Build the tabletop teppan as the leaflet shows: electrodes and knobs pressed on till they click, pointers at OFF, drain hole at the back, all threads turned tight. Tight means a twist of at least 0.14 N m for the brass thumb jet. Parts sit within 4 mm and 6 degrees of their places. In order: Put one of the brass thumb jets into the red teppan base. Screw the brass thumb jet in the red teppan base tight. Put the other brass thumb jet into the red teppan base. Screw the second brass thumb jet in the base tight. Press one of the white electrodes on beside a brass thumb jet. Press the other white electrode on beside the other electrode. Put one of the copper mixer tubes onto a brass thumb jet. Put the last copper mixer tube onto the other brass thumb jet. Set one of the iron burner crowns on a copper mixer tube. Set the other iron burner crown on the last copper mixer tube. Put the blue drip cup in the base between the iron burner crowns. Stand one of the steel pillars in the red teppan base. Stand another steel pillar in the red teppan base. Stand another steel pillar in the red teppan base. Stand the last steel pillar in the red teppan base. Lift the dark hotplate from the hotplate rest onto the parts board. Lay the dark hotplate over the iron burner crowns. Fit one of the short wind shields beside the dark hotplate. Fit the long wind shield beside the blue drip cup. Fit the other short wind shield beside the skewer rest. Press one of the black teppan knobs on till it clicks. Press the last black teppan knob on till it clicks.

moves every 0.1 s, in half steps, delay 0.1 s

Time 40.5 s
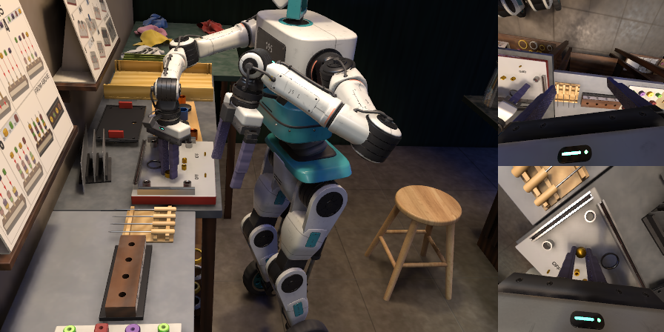C531 R455691556500600500428500570024e457623631 L497651499480598492537500407128e576613480

R500502500500606500500
R500502500500606500500
R500502500502606499500
R500502500502608499500
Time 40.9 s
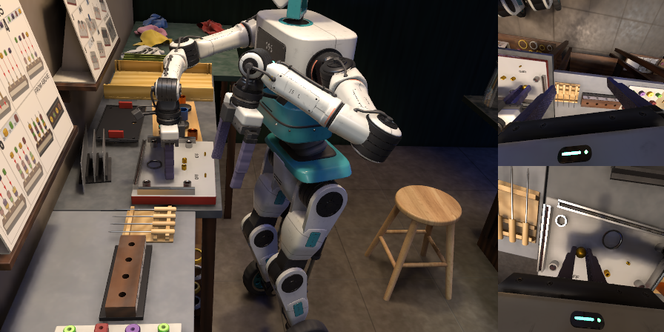C531 R455691556500600500511500599024e457624631 L497651499480598492537500407128e576612480

R500502500500608500500
R500502500500608500500e502506499
R500502500502608499500
R500502500502606499500
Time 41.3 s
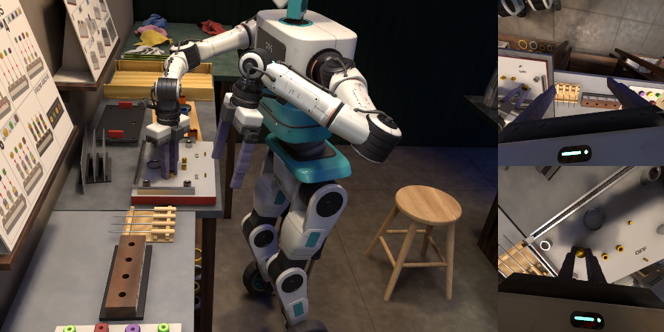C531 R455692556500600500574500567024e458626631 L497651499480598492537500407128e576612480

R500502500499606498500
R500502500499608498500e500506500
R500502500500608497500
R500502500500608497500
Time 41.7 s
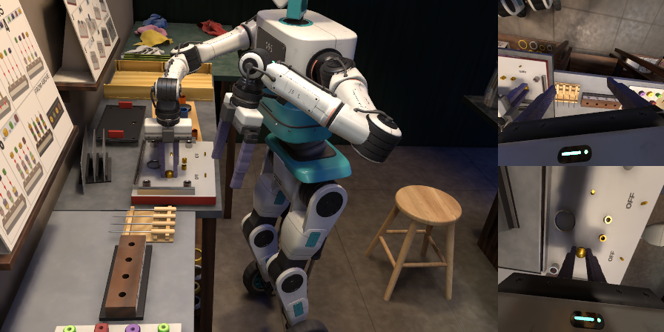C531 R455692556500600500600500492024e458628631 L497651499480598492537500407128e576612480

R500502500500608497500
R500502500500606497500
R500502500499606498500
R500502500499608498500
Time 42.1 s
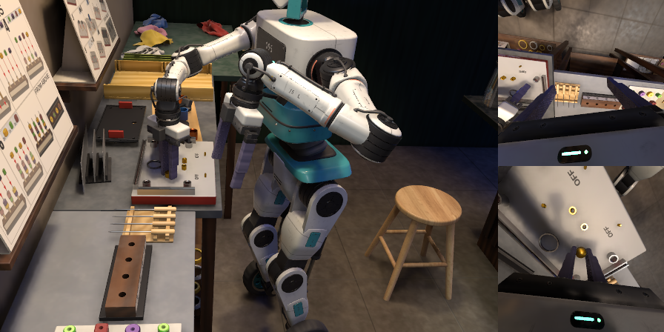C531 R455692556500600500562500421024e460631630 L497651499480598492537500407128e576612480

R500502500499608498500e503512500
R500502500499606498500
R500502500499606498500
R500502500499608498500
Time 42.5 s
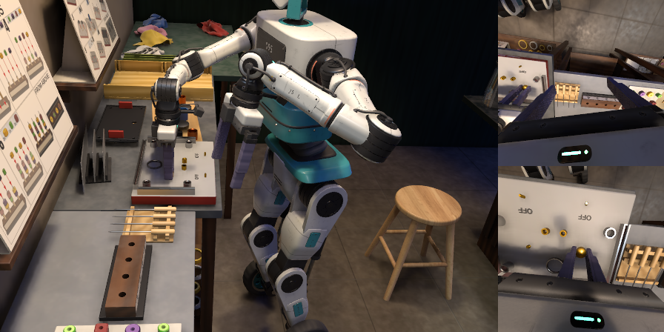C531 R455692556500600500484500401024e461634630 L497651499480598492537500407128e576613480

R500502500499608498500
R500502500500608500500e509514498
R500502500500608500500
R500502500500582500500
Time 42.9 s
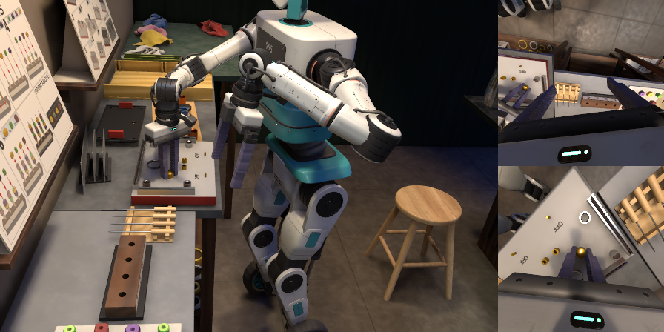C531 R455692556500600500416500445024e463638629 L497651499480598492537500407128e576613480

R500502500500538500500
hold
hold
R500502500500500500510
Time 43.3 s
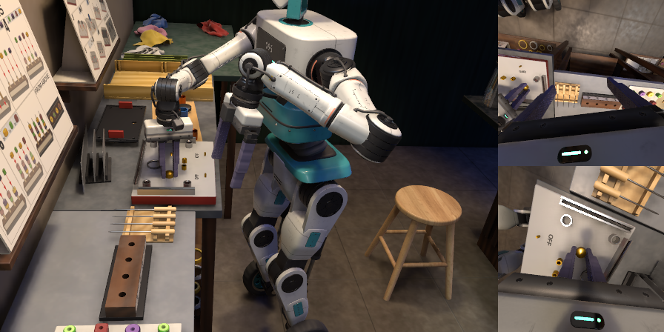C531 R455692556500600500405500470024e464639629 L497651499480598492537500407128e576613480

hold
hold
hold
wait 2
R500498500500492500500
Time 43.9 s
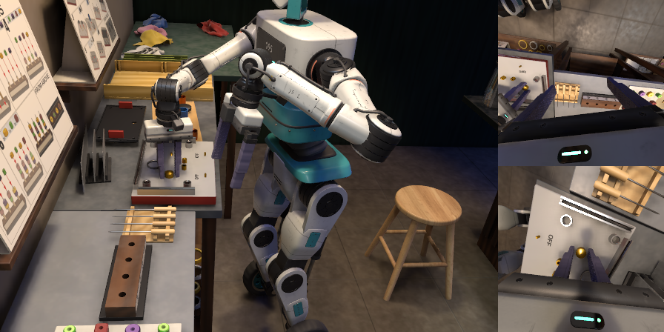C531 R455692556500600500405500470034e464639629 L497651499480598492537500407128e576613480

R500498500500454500500
R499500498500414500500
R499500498500396500500e488480507
R500500500498392501500
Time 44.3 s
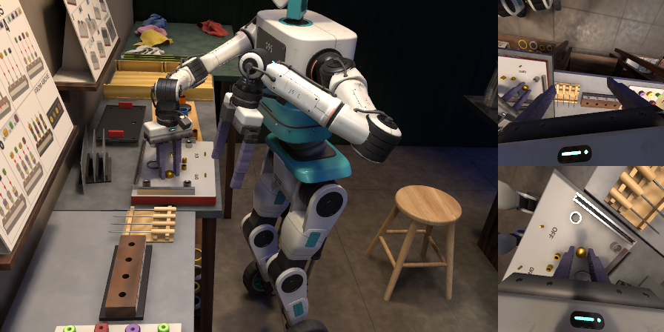C531 R455692556500600500427500432034e462636630 L497651499480598492537500407128e576613480

R500500500500392500500
R500500500500392500500
R502500499500392500500e490478503
R500498500500394500500
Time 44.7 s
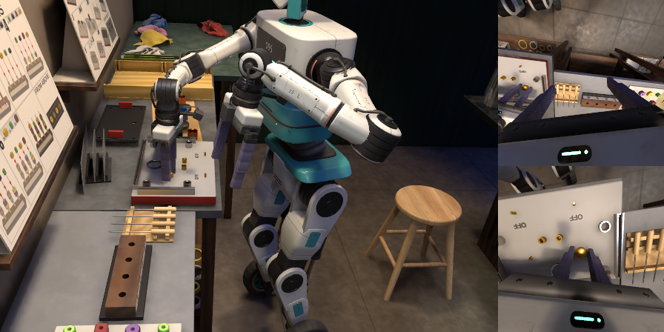C531 R455692556500600500501500400034e460633630 L497651499480598492537500407128e576613480

R500498500500394500500
R500500500500392500500
R500502500500392500500
R500500500500394500500
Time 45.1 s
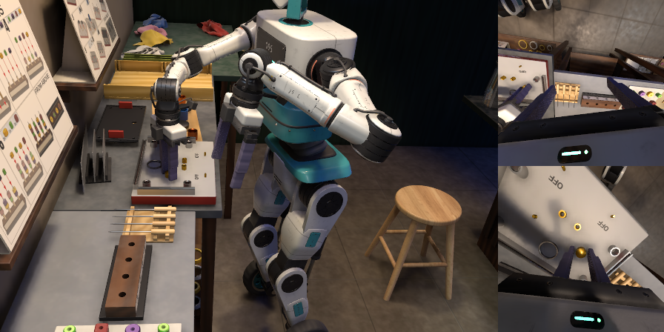C531 R455692556501600500581499441034e459630631 L497651499480598492537500407128e576613480

R500498500500394500500
R501500502500392500500e494482499
R500500500498392501500
R500500500498394501500
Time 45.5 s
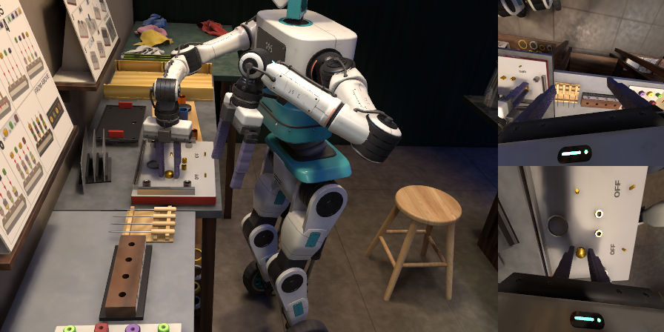C531 R455692556501600500600499509034e458627631 L497651499480598492537500407128e576612480

R500502500501394502500
R500500500501392502500
R500498500500392500500
R500500500500392500500e495484504
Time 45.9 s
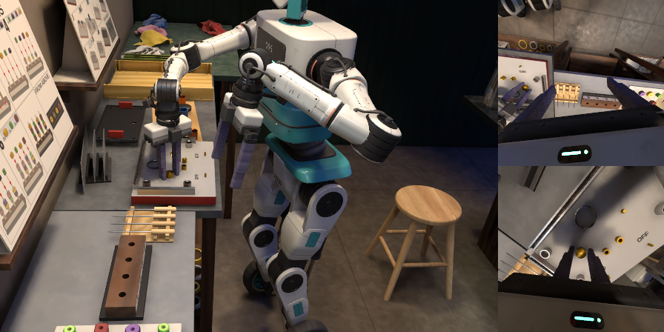C531 R455692556500600501561499579034e458625630 L497651499480598492537500407128e576612480

R500500500500392500500
R500500500500394500500
R499500498498394501500
R500500500498392501500
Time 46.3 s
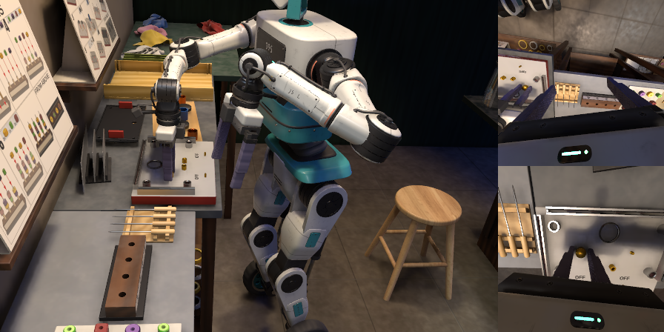C531 R455692556500600501483499599034e457623631 L497651499480598492537500407128e576613480

R498500501500392500500
R500500500500400500466e497486500
R500500500500438500500
hold
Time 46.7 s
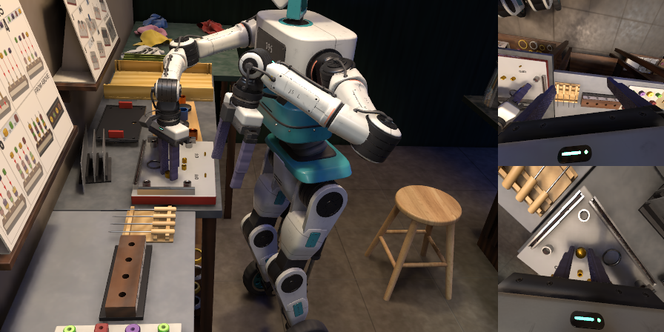C531 R455692556499600500420499560033e457621631 L497651499480598492537500407128e576613480

hold
R500500500500508500500
R500500500500546500500
R500502500500586500500
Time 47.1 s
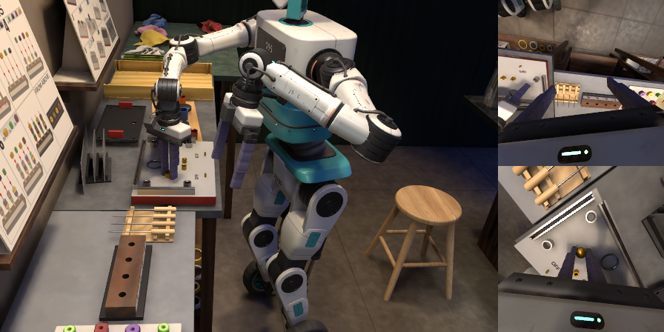C531 R455692556499600500422499563024e457621631 L497651499480598492537500407128e576613480

R500502500500604500500
R500502500499608498500
R500502500499608498500
R500502500499606498500e500504500
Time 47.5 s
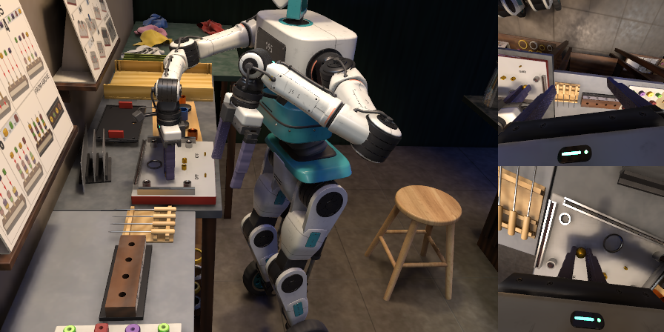C531 R455692556499600500490500599024e457624631 L497651499480598492537500407128e576613480

R500502500499606498500
R500502500499608498500
R500502500502608499500
R500502500502608499500
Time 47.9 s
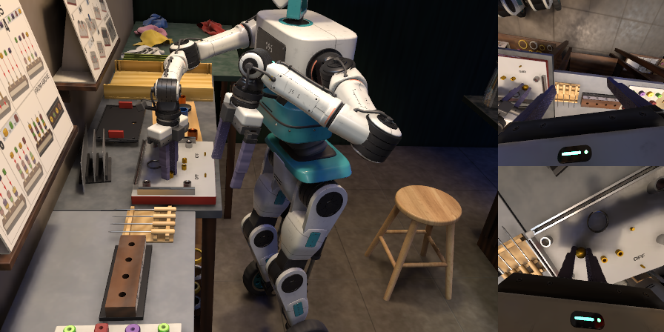C531 R455692556500600500566500575024e458625630 L497651499480598492537500407128e576613480

R500502500500608500500e501508502
R500502500500608500500
R500502500499606498500
R500502500499606498500
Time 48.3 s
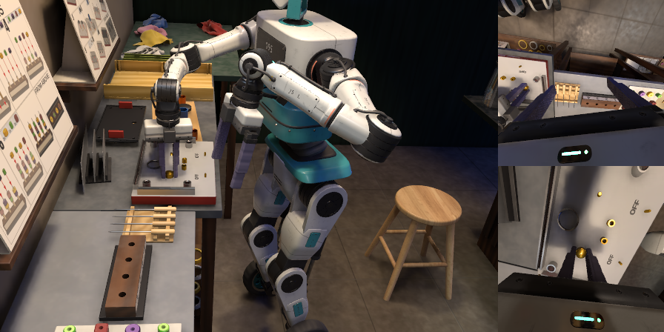C531 R455692556500600500600500502024e458628631 L497651499480598492537500407128e576613480

R500502500499608498500
R500502500502608499500e504508499
R500502500500608497500
R500502500499608498500
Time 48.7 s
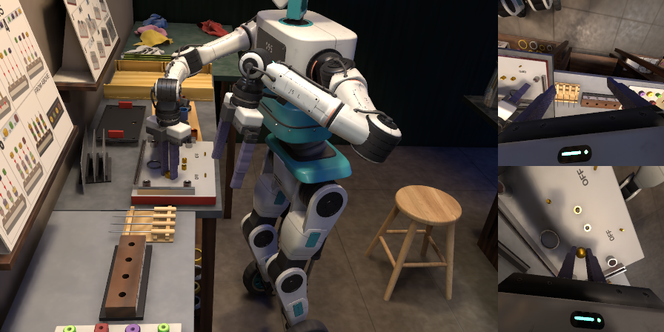C531 R455692556500600500570500428024e459630631 L497651499480598492537500407128e576613480

R500502500500606500500
R500502500499606498500
R500502500499608498500e504512499
R500502500500608500500
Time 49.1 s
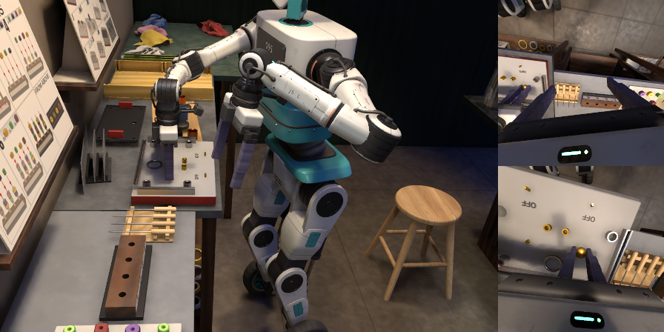C531 R455692556500600500495500400024e461634630 L497651499480598492537500407128e576613480

R498502501500608500500
R500502500499608498500
R498502501499608498500e507516497
R498500501500602500500
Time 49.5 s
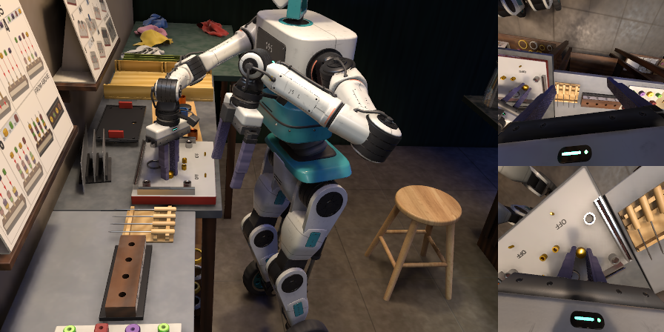C531 R455692556500600500418500443025e463637630 L497651499480598492537500407128e576613480

R500500500500564500500
hold
R500500497500506500500
hold
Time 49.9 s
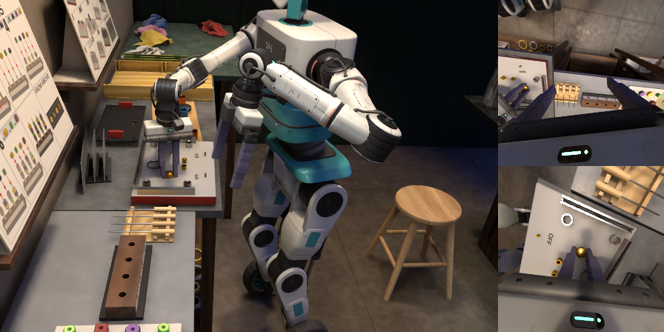C531 R455692556500600500405500468024e464639629 L497651499480598492537500407128e576613480

hold
R499500498498500501511
hold
hold
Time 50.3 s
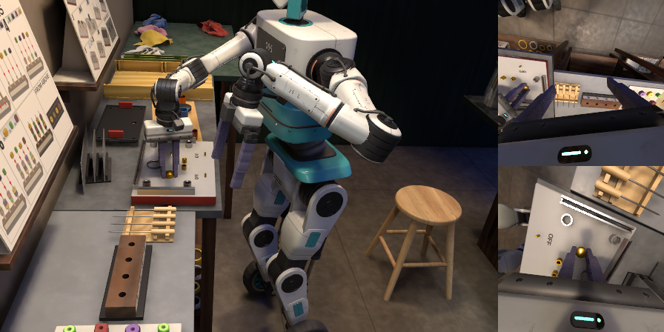C531 R455692556500600500405500469033e464639629 L497651499480598492537500407128e576613480

hold
R500496500
R501472502
R501446504
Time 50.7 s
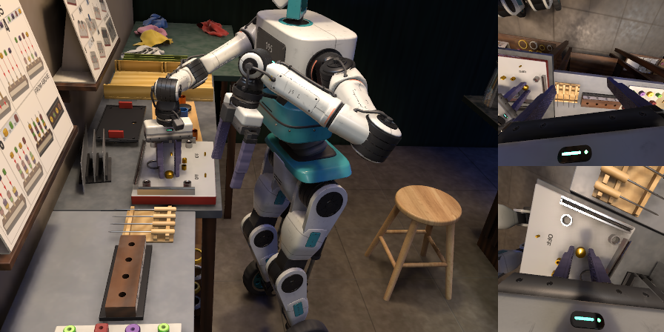C531 R455690556499600499405499469035e463638629 L497651499480598492537500407128e576613480

R496436527
R490438552502498499500e469480538
R485454577502496499500e455476569
R483474593500494500500e448472595
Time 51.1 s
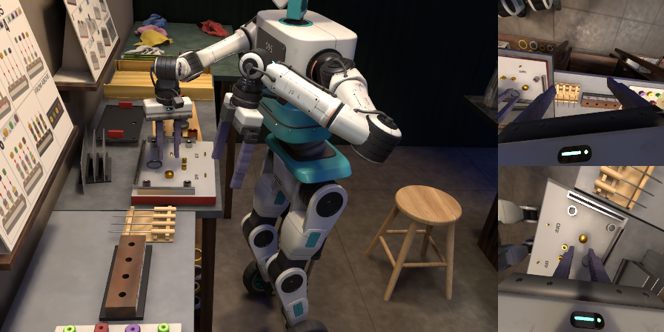C531 R453677566499600499406499467035e457633638 L497651499480598492537500407128e576613480

R482490602500494500500e452468610
R484498605502494499500e462462613
R484502605503494497500e474462611
R483504603503494497500e486470607
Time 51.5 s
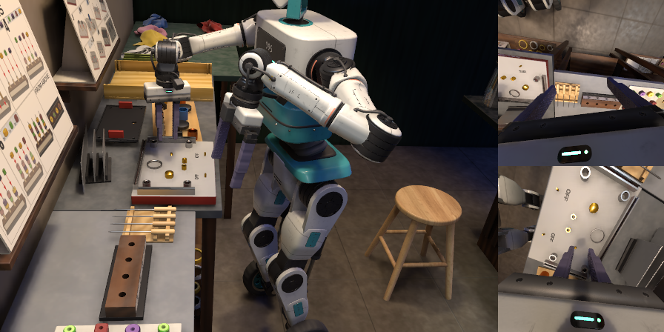C531 R449675589499600499407499463035e448626662 L497651499480598492537500407128e576612480

R482504602502494499500e497486605
R483502603502494499500
R481502605502494499500
R480504603502494499500
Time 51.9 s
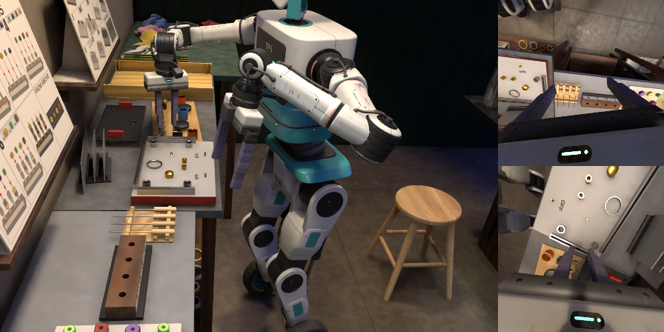C531 R445676612499600499409499459035e449624686 L497651499480598492537500407128e576613480

R482502602502494499500
R482502602502494499500
R482502602502494499500
R482502602
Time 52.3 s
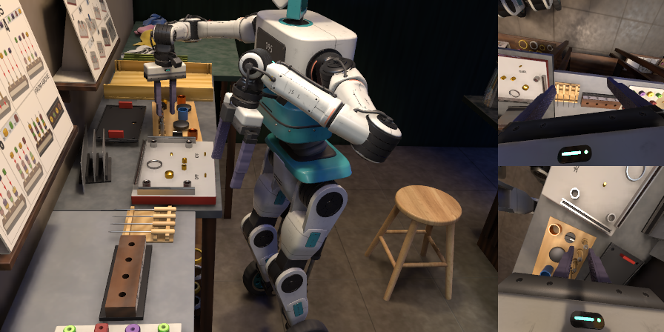C531 R441676635500600499411499454035e457622707 L497651499480598492537500407128e576613480

R482502602500496500500e555476584
R482502602501494502500
R485502602503494500500
R483502601502494499500
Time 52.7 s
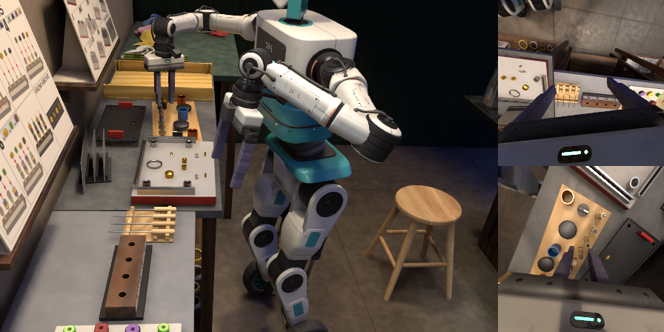C531 R436677661500600500413500450035e470617725 L497651499480598492537500407128e576612480

R482502602500494500500
R482502602500494500500
R482502602501494502500
R482504602503494500500
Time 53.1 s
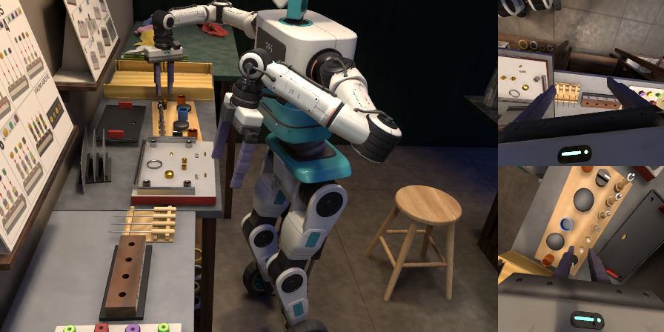C531 R433677681499600499415499447035e484612736 L497651499480598492537500407128e576613480

R482508602502494499500
R482514596500494500500
R486522575
R492526550
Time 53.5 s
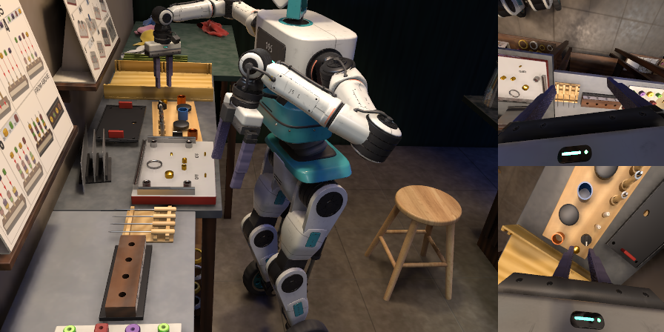C531 R429680701500600499417499444035e493607740 L497651499480598492537500407128e576613480

R496518524503498500500
R498506507
R500500500
hold
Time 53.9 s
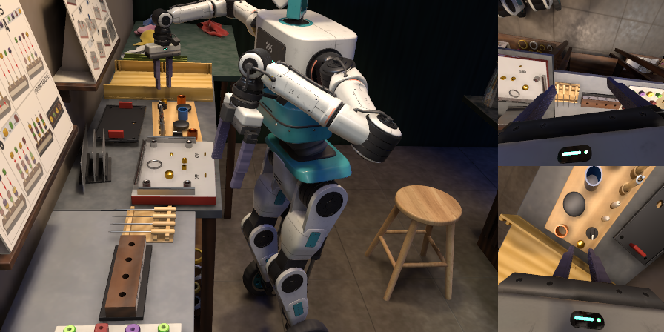C531 R428683704500600500418500443035e494607741 L497651499480598492537500407128e576613480

R502502499
R502516499
R502532499
R500540497
R502540499
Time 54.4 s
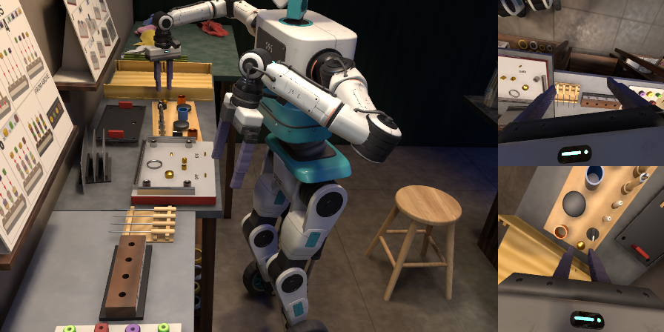C531 R429688704500600500418500443035e493608740 L497651499480598492537500407128e576613480

R501538502
R500536500
R499534498
R499530498
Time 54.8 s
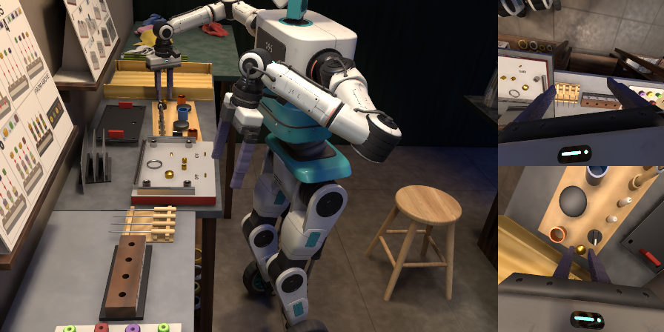C531 R429696704500600500418500443035e492609740 L497651499480598492537500407128e576613480

R500516500
hold
hold
R500500500500500500465
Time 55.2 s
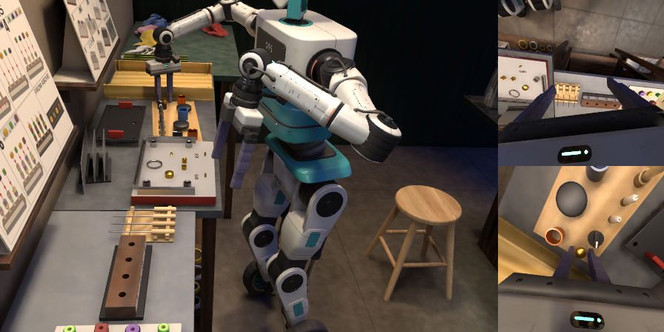C531 R429699704500600500418500443035e491610740 L497651499480598492537500407128e576613480

hold
hold
hold
hold
hold
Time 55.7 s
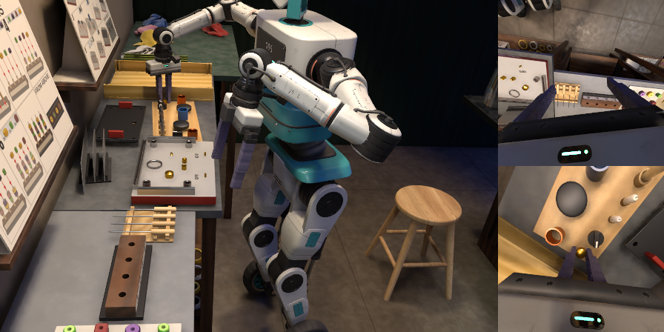C531 R429699704500600500418500443024e491610740 L497651499480598492537500407128e576613480

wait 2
R500488500
R504472499
R523450500500498500500
R543432496500494500500
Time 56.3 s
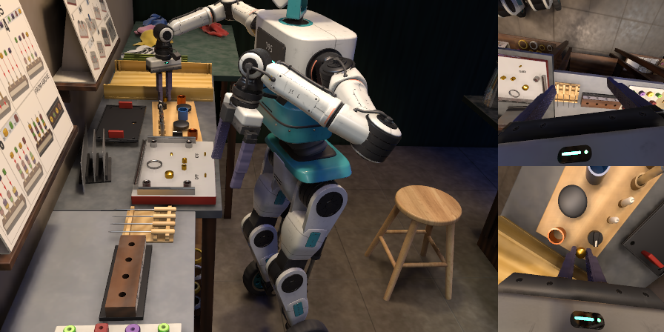C531 R431693704500600500418500442024e494607741 L497651499480598492537500407128e576613480

R555424479500482500500
R557424459499468498500
R548440436500452497500
R539458415500436497500
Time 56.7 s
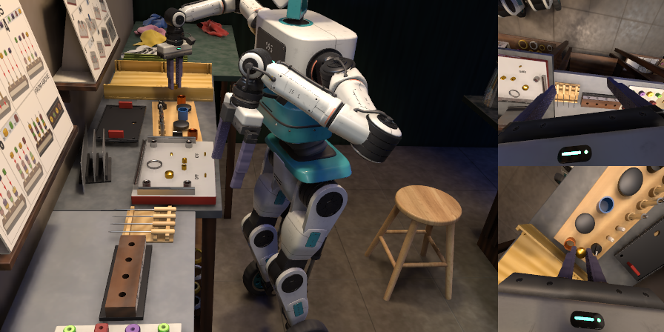C531 R443677695499600500434500425024e500603743 L497651499480598492537500407128e576613480

R528478401499426498500
R516494395499424498500
R509504393500424500500
R506508393500422500500e410542449
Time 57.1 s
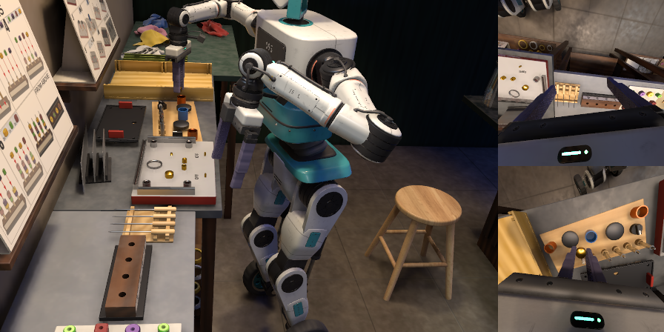C531 R447675672500600500487500401024e485612736 L497651499480598492537500407128e576613480

R506508393500422500500e413540439
R506506393498424501500
R509510393499424498500
R506510393500422500500
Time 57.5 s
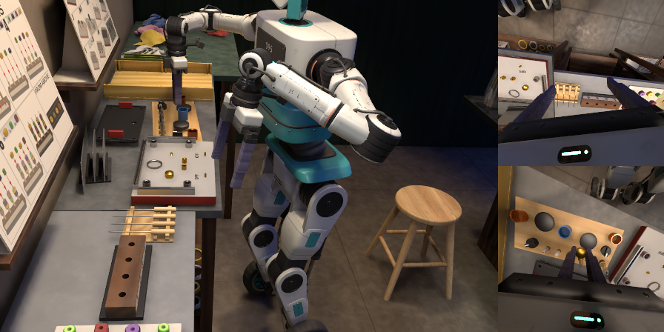C531 R449676648500600500546500411024e466621720 L497651499480598492537500407128e575613480

R506508393498422501500
R506508393497424500500
R506508393498424501500
R506508393498422501500
